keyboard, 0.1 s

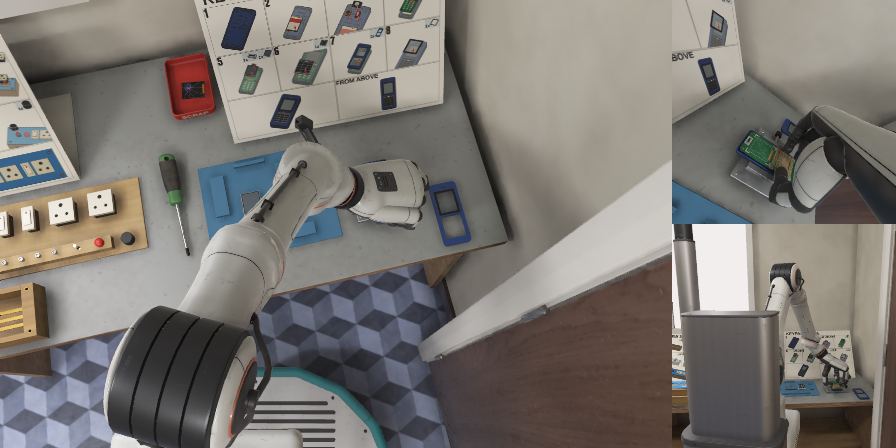R 82 1024 350, 2 100 0, 97 -2 23, 15, tips 24 41 155, 24 92 158, 9 62 105, -14 57 94, -31 55 85. Camera 1054, -1 96 29, 100 1 0

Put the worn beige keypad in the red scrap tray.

> x3 thumb 0 2 -1 index 1 -3 -1 middle 0 0 -3 ring 0 1 -2 little 1 1 -2
